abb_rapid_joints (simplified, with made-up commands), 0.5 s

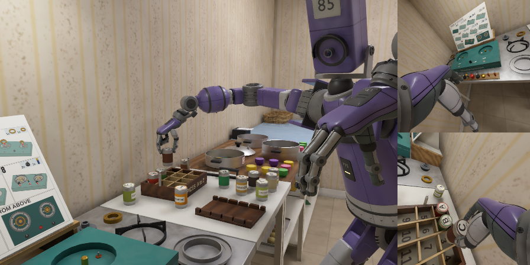R joints 133 71 -114 80 98 -46 -2, 576 -441 994, 0 0 -100, 99 15 0, 25, tips 16 19 124, 16 73 125, 6 45 63, -11 43 55. L joints 29 71 46 117 80 -106 13, 370 442 1146, 0 0 -100, -100 0 0, 96, tips 15 12 123, 21 -106 124, 4 -106 125, -13 -107 122. Torso joints 433. Base. Camera 638 829 1292, -15 -97 -17, -99 16 -1
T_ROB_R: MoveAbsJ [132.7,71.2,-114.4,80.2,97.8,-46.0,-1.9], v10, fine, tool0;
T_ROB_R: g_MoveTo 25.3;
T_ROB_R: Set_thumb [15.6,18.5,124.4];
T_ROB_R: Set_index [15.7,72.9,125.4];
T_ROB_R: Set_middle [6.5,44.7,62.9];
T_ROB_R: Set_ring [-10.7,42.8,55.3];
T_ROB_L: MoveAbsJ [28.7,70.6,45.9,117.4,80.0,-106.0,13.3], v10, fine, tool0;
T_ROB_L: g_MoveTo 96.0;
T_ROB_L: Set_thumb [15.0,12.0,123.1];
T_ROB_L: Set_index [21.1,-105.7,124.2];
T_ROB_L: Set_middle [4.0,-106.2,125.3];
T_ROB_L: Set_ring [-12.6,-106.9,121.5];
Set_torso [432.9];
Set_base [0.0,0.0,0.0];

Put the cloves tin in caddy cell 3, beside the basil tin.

T_ROB_R: MoveAbsJ [127.1,71.0,-114.4,79.5,98.2,-39.9,-2.7], v80, fine, tool0;
T_ROB_R: g_MoveTo 10.0;
T_ROB_R: Set_thumb [16.3,36.2,120.4];
T_ROB_R: Set_index [17.6,55.1,121.3];
T_ROB_R: Set_middle [6.5,44.7,62.8];
T_ROB_R: Set_ring [-10.8,42.8,55.2];
Set_base [-0.1,-0.1,0.0];
